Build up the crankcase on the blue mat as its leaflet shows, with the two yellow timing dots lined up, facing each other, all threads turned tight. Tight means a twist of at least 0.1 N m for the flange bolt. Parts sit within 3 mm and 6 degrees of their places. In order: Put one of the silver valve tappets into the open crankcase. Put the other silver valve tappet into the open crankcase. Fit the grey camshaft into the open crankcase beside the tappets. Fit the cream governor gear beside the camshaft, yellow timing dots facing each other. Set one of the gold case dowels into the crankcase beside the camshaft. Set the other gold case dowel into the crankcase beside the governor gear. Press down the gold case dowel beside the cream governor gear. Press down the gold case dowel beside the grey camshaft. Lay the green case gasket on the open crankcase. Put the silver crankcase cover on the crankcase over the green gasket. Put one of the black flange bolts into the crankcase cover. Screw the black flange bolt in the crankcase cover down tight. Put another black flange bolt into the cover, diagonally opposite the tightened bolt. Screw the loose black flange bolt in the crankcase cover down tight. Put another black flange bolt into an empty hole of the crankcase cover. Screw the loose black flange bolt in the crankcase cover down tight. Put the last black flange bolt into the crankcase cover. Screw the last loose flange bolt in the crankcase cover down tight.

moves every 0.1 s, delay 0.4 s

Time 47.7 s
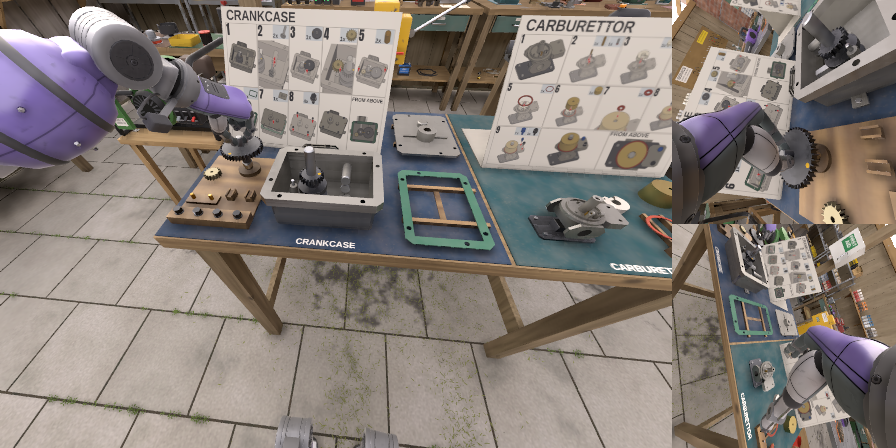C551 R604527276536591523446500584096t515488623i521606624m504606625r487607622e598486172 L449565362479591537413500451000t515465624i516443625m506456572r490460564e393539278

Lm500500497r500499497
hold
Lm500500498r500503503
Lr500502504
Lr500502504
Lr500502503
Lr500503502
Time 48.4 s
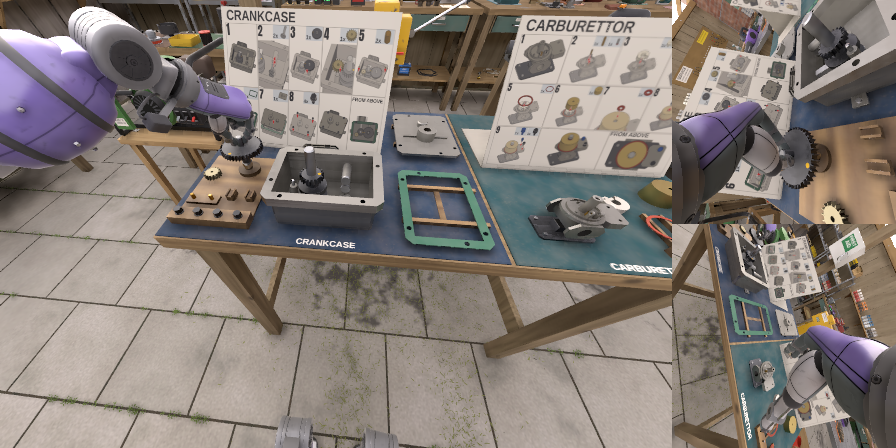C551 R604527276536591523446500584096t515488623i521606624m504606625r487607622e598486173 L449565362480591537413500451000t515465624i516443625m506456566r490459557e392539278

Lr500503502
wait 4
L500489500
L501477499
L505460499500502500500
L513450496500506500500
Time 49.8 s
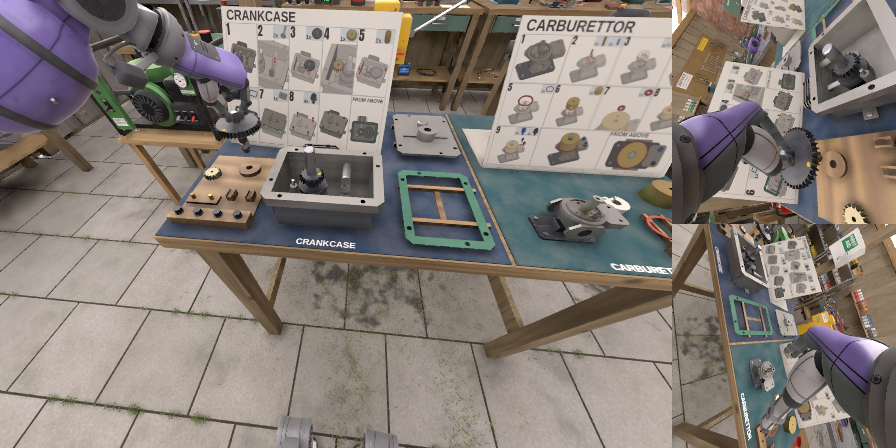C551 R604527276536591523446500584096t515488623i521606624m504606625r487607622e598486172 L453549361482591538410500456001t516465624i516443625m507456565r490465564e395535282

L560487476501534499500
L553491471500537499500
L544497467500538500500e528501514
L533510468500535500500e521507509
L526523471500531500500e517516506
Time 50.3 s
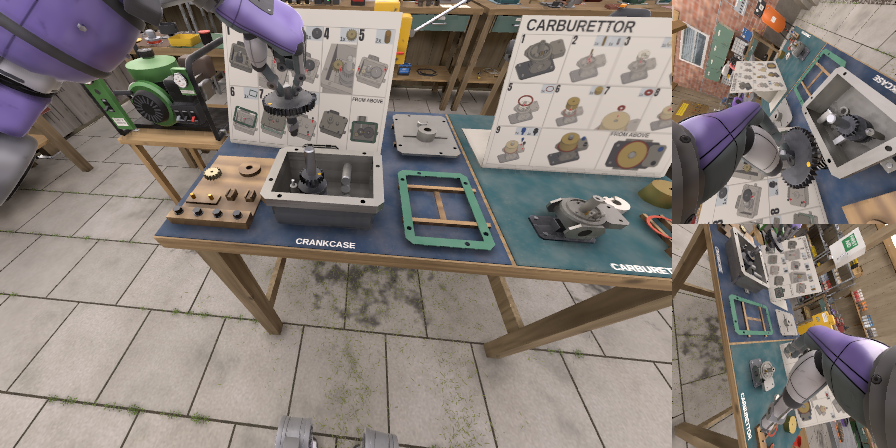C551 R604527276536591523446500584096t515488623i521606624m504606625r487607622e598486172 L484537352501591542400500504001t516465624i516443625m507456565r490465564e410529295

L515531482500519500500e507520501
L507533491500509500500e499521497
L501527497e495515496
L499520499e495511496
L499513499500500500500e496507497
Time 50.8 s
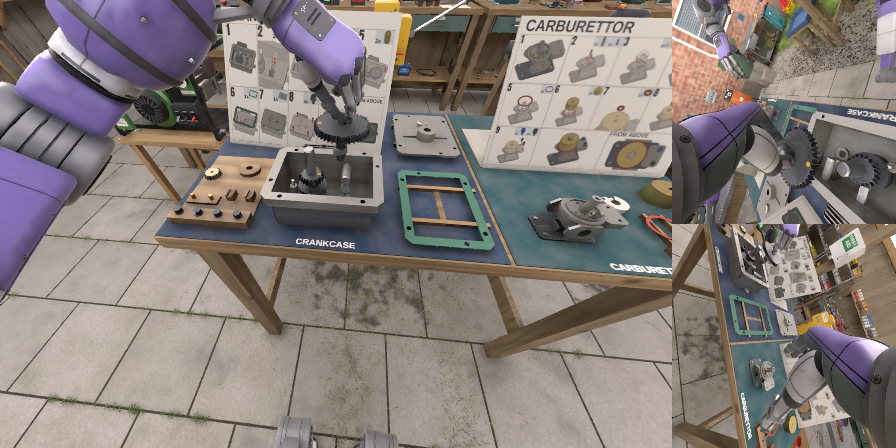C551 R604527276536591523446500584096t515488623i521606624m504606625r487607622e598486172 L505542337526591534421500561000t516465624i516443625m507456565r490465564e423533301

L499508499e498505498
L500503500e499502499
L500499500
hold
hold
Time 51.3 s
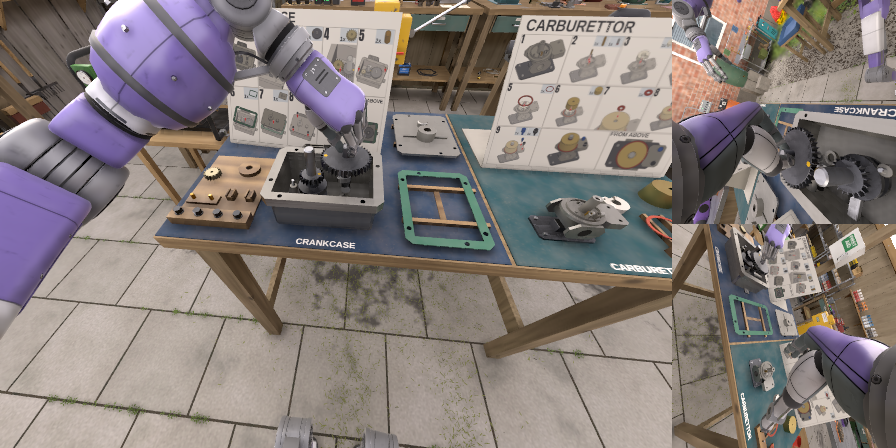C551 R604527276536591523446500584096t515488623i521606624m504606625r487607622e598486172 L506555335527591532424500564001t517465624i516443625m507456565r490465564e422541300

hold
L500498499
L500500499500501499500
L500503499500502499500
L499504499500502499500
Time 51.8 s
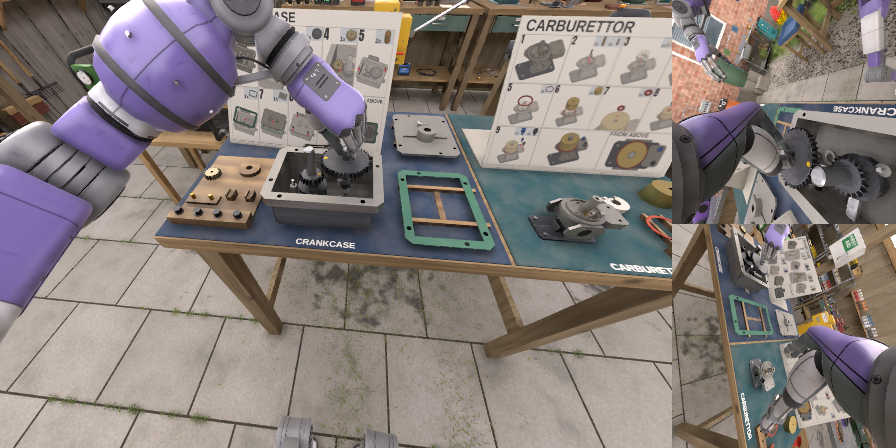C551 R604527276536591523446500584096t515488623i521606624m504606625r487607622e598486172 L506555335527591532423500564001t516465624i516443625m507456565r490465564e422541300

L499504498500502500500
L499503498500502500500
L500504498500502500500
L500504499
L500504499
L500503500
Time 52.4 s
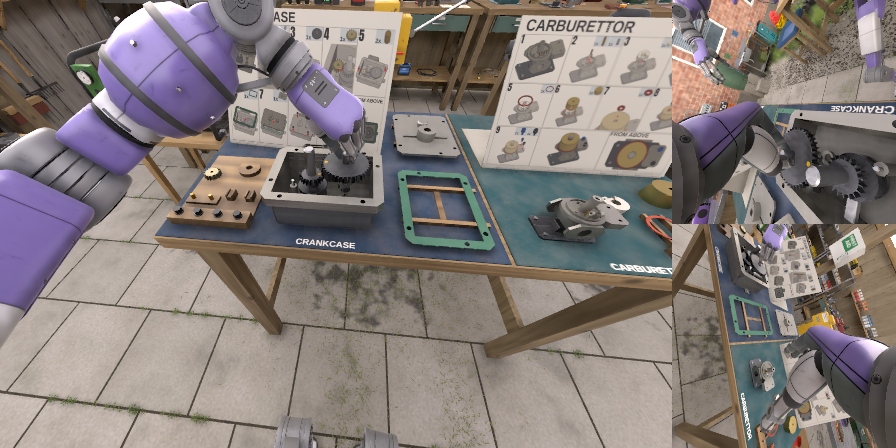C551 R604527276536591523446500584096t515488623i521606624m504606625r487607622e598486172 L506558335529590531425501566001t516465624i516443625m507456565r490465564e422543299

L500503500
L500504499
L500504499
L499504499
L499504499
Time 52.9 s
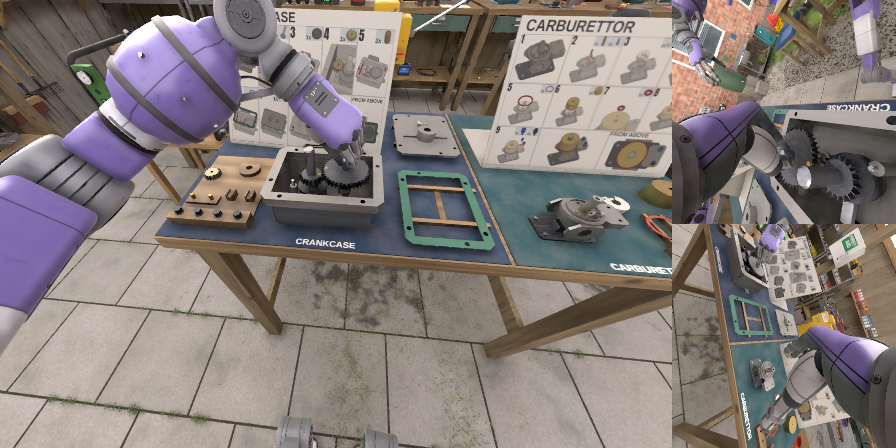C551 R604527276536591523446500584096t515488623i521606624m504606625r487607622e598486172 L506561335530590531426501568001t517465624i516443625m507456565r490465564e422545299

L500503499
L500501500
hold
hold
Lt503471486i506530484r500502503
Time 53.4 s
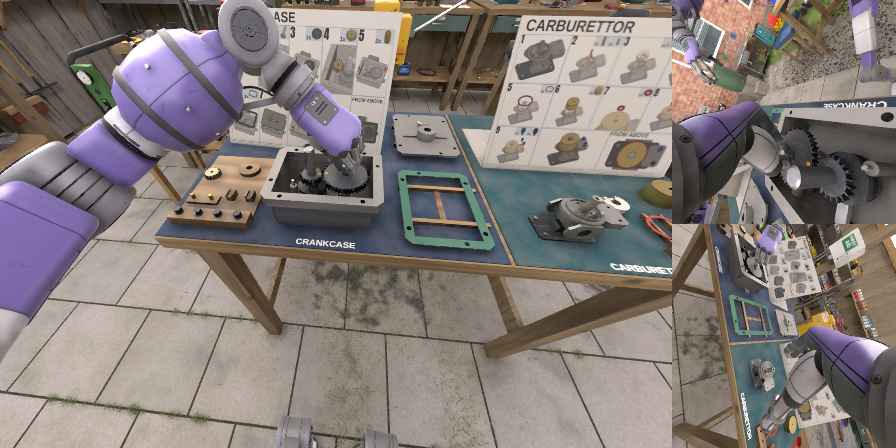C551 R604527276536591523446500584096t515488623i521606624m504606625r487607622e598486172 L506564335530590531426501568001t516465624i516443625m507456565r490465564e422546298

L500500499t501485495i503515494r500501501
Lt500501500i500500501r500500499
Li500499500
L500500500t500501500i499499500r500499499
Lt500501500i499499499
Lt500503499i499497499
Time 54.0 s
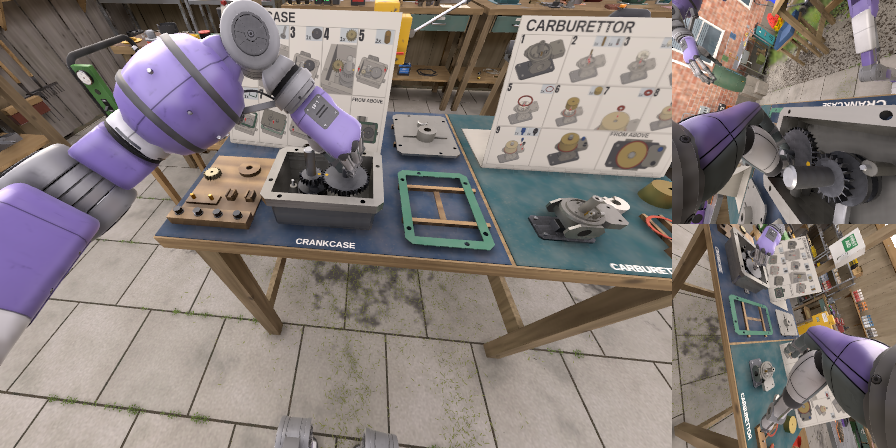C551 R604527276536591523446500584096t515488623i521606624m504606625r487607622e598486173 L506565335530590531426501568001t516465624i516442626m507456565r490466566e422547298

Lt499509500i499490499m500500502r500498501
Lt499513500i499485499r500496502
Lt499515500i500484500m500501507
Lr500497501
Lt500506500m500500506
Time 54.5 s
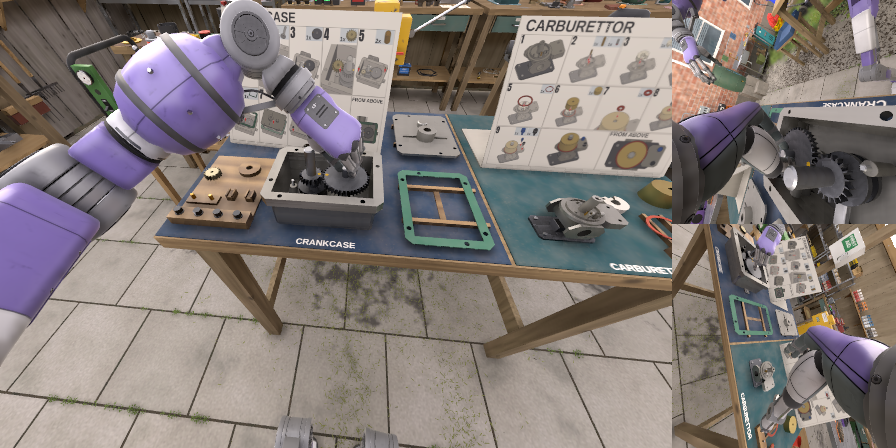C551 R604527276536591523446500584096t515488623i521606624m504606625r487607622e598486173 L506565335530590531426501568006t516469624i515439625m507456565r490465564e422547298

hold
hold
Lm500500501
hold
hold
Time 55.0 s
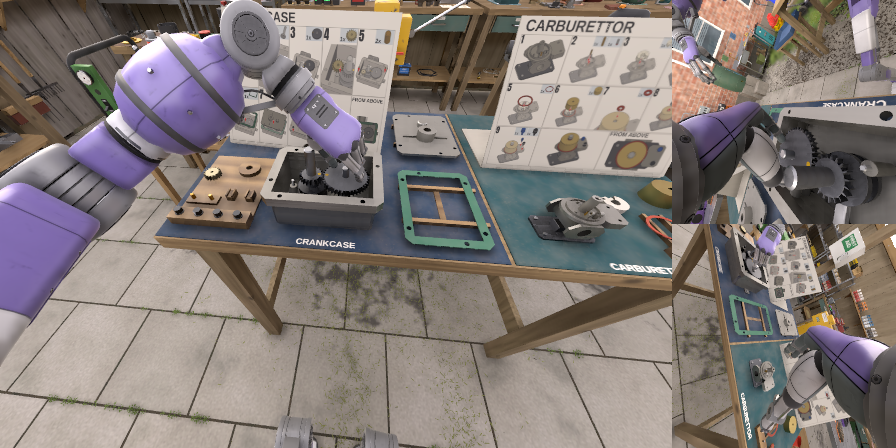C551 R604527276536591523446500584096t515488623i521606624m504606625r487607622e598486173 L506565335530590531426501568030t515485624i515422625m507457573r490460566e422547298

L500489500t500503500i500497500
L500477500
L499462501e503479506
L494455502e502474506
L474462507499496500500e489479499
L453476513499491500500e473488489
L439492517500489500500e464496482
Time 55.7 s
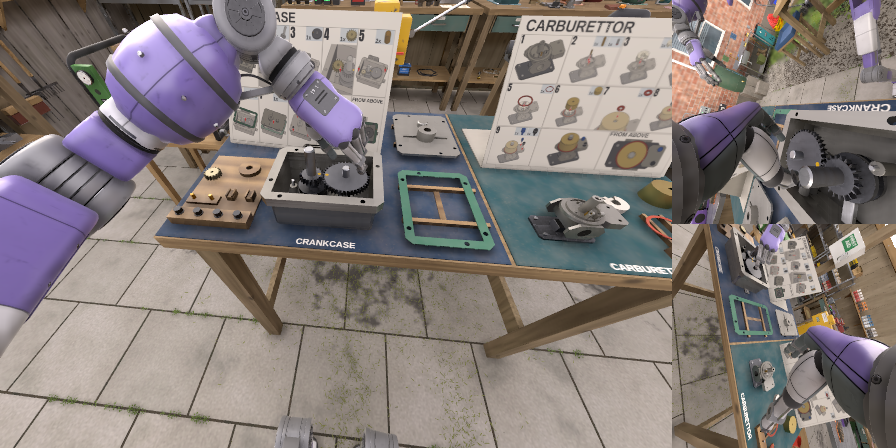C551 R604527276536591523446500584096t515488623i521606624m504606625r487607622e598486173 L506558335530590531426501568034t515487624i515419625m507457574r490460566e422545299

L436503517500489500500e463501478
L436510517500488500500
L435512518500488501500
L437512517499488501500
L438512517499488501500
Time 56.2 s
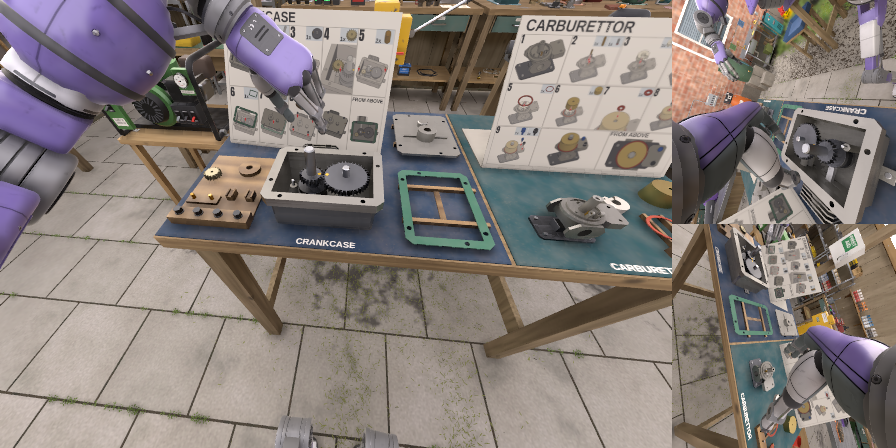C551 R604527276536591523446500584096t515488623i521606624m504606625r487607622e598486173 L488544340527590534420501560035t515488624i515419625m507457574r490460566e414536297

L437514518500488501500e480497481
L439518517500489501500
L447526514500490501500
L458535512500492501500
L474537507500495501500
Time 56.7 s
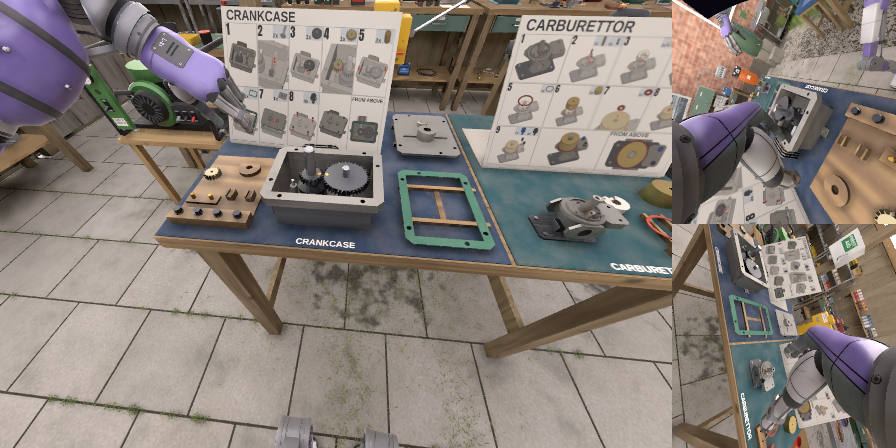C551 R604527276535591523446500584096t515488623i521606624m504606625r487607622e598486173 L451551350518591538408502539035t515488624i515419625m507457574r490460566e398537285

L488534503
L496528501
L500521500
L501515500
L501511500
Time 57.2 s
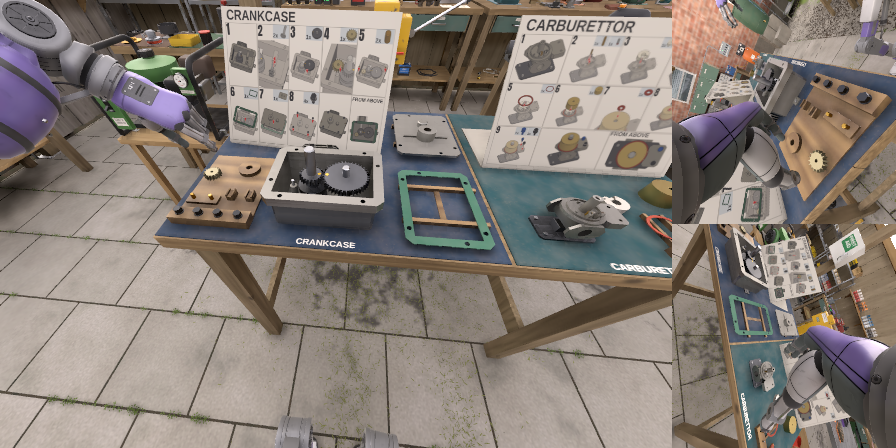C551 R604527276535591523446500584096t515488623i521606624m504606625r487607622e598486172 L429565356512591540403501526035t515488624i515419625m507457574r490460566e392540278

L500505500
hold
hold
hold
L501506501501499500500
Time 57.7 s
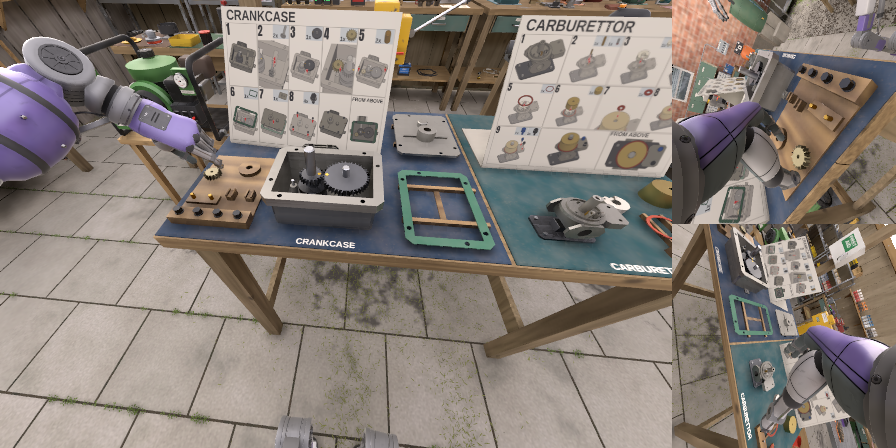C551 R604527276536591523446500584096t515488623i521606624m504606625r487607622e598486173 L428576356511591540403501526035t515488624i515419625m507457574r490460566e392544276

L501513501
L500514501501499500500e498502497
L500512501
L500509500
L500507500
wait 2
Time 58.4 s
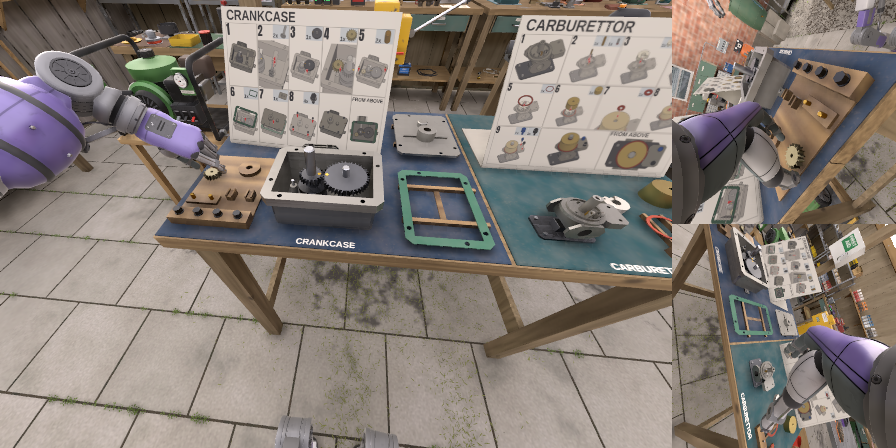C551 R604527276536591523446500584096t515488623i521606624m504606625r487607622e598486173 L428580357511591541403501525035t515488624i515419625m507457574r490460566e392545275

hold
Lt500494500i500505500
hold
L500501500i500505500
Lt500496500i500505500
Lt500497500
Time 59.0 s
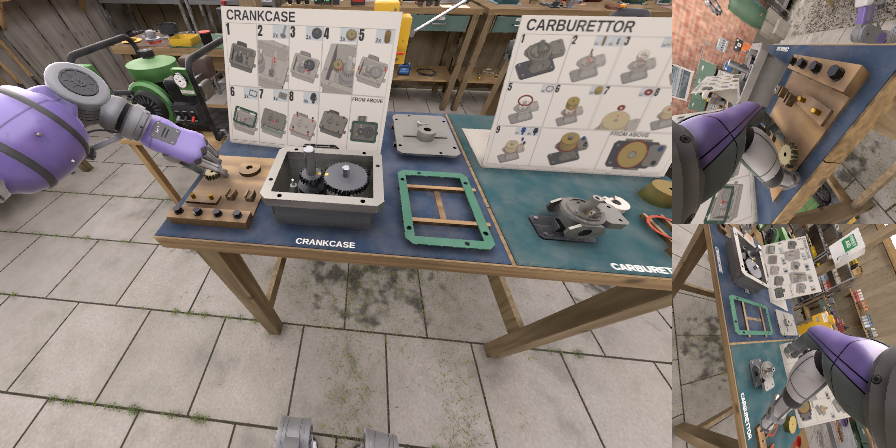C551 R604527276536591523446500584096t515488623i521606624m504606625r487607622e598486173 L428583357511590541403501524035t515488624i515419625m507457574r490460566e391546275

Lt500497500i500505500
Lt499497500i500505500
Lt499497500
Lt500496500i501505500
Li500505500
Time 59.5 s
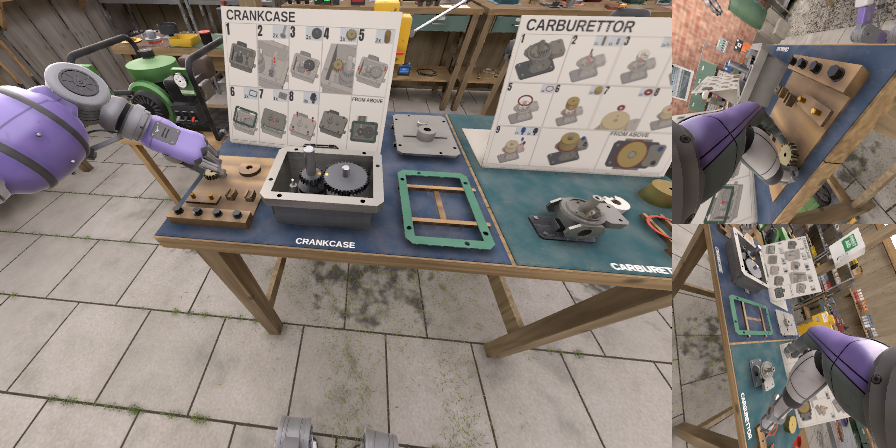C551 R604527276536591523446500584096t515488623i521606624m504606625r487607622e598486173 L428583357511590541403501524025t515481624i515425625m507457574r490460566e391546275

Lt500501500i500503500
Lt500496499i501506499
Lt501490498i502511498m500500497r500499498
Lt501485497i502515497r500500497
Lt501487497i502514497m500500497
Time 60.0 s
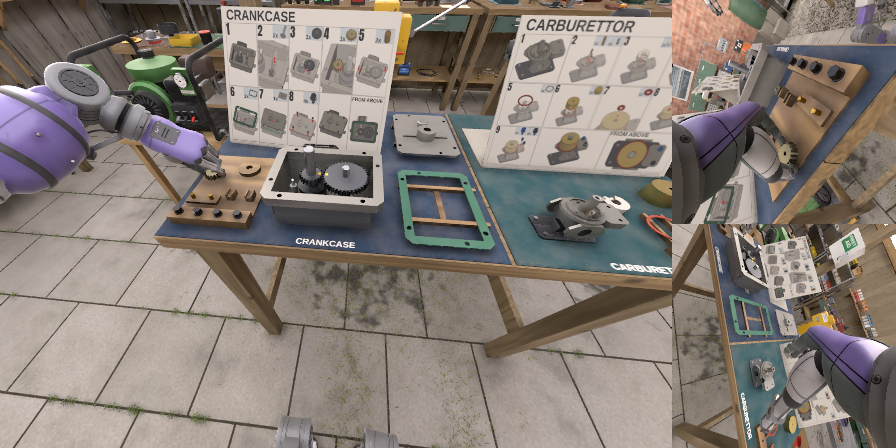C551 R604527276536591523446500584096t515488623i521606624m504606625r487607622e598486173 L428583357511590541403501524021t515478624i514427626m507457574r490460566e391546275

Lt501487497i502515496m500500497r500500497
Lt501487497m500500497r500500497
Lm500500497
Lm500500497r500500497
hold
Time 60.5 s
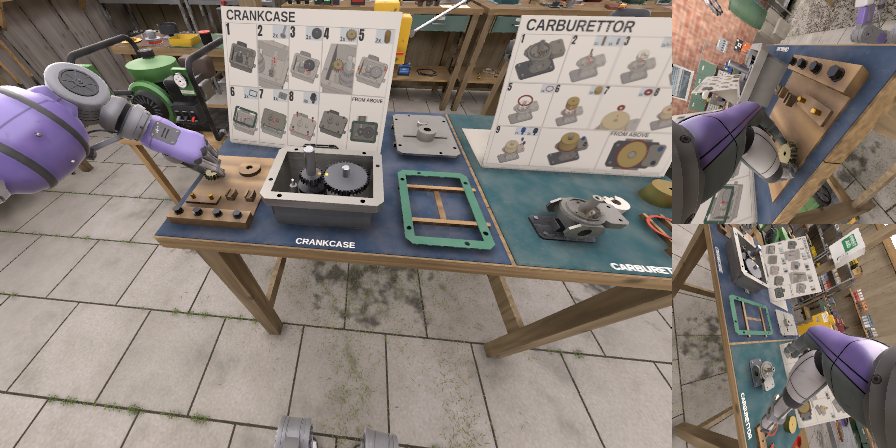C551 R604527276536591523446500584096t515488623i521606624m504606625r487607622e598486173 L428583357511590541403501524018t515476624i514429625m507457571r490460563e391546275

Lm500500497r500499497
Li502512498r500501502
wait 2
Lr500501501
Lr500501501
Li502510498
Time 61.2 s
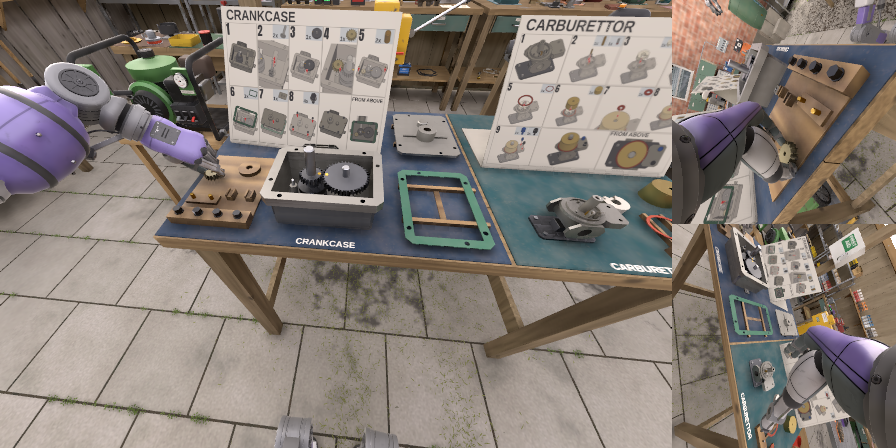C551 R604527276536591523446500584096t515488623i521606624m504606625r487607622e598486173 L428583357511590541403501524018t515476624i514429625m507456565r490460558e391546275

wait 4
L502492499500501500500
L506483498500503500500
L516476494500507500500
L527474487500512500500
L538473482500516500500
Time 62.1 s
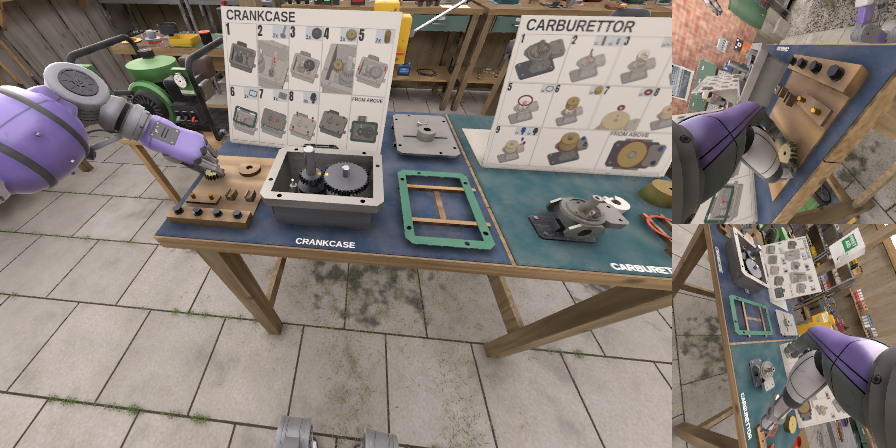C551 R604527276536591523446500584096t515488623i521606624m504606625r487607622e598486173 L428583357511590541403501524018t515476624i515429625m507457565r490462562e391546275

L545474480499520500500e510493513
L549473478499522500500e515494518
L550474478500522500500e518496520
L551475477500522499500
L548477478499521499500
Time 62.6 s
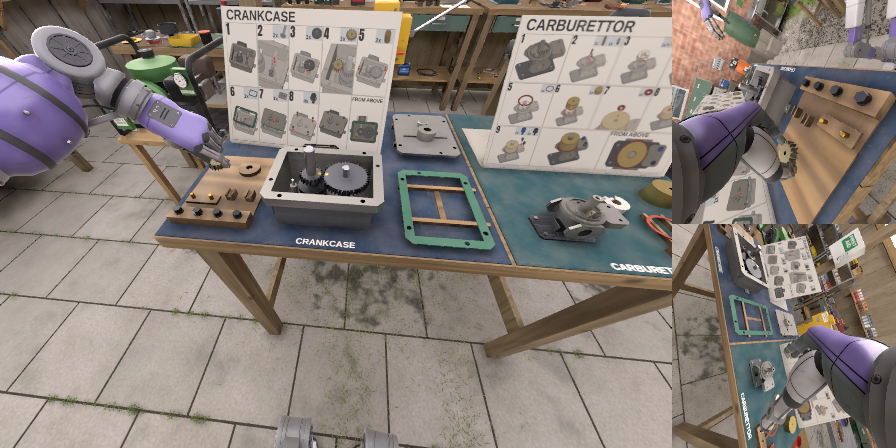C551 R604527276536591523446500584096t515488623i521606624m504606625r487607622e598486173 L439571352517590539408500540018t515476624i515428625m507457565r490462562e393543278

L546481479499521500500
L541489482500519500500
L532500486500514500500
L522509490500510499500
L512514495
